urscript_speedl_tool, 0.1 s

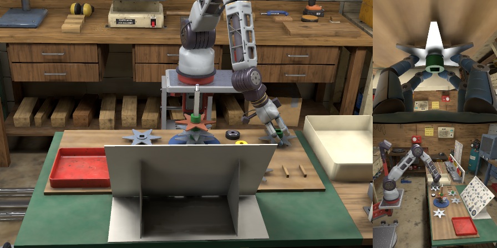R 361 801 1469, 57 82 4, -6 0 100, 60, tips 19 -38 147, 18 38 146, -18 14 142, -18 -14 142. Base. Camera 844, 1 47 89, 100 -3 0

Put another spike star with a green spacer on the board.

speedl(in_tool([0.007, 0.007, 0.007, 0.00, 0.00, 0.00]), a=5)
rq_move(164)
set_thumb([0.001, -0.038, 0.011])
set_index([0.000, 0.057, 0.022])
set_middle([0.000, 0.000, 0.000])
set_ring([0.000, 0.000, 0.000])
set_base([0.000, 0.000, 0.00])
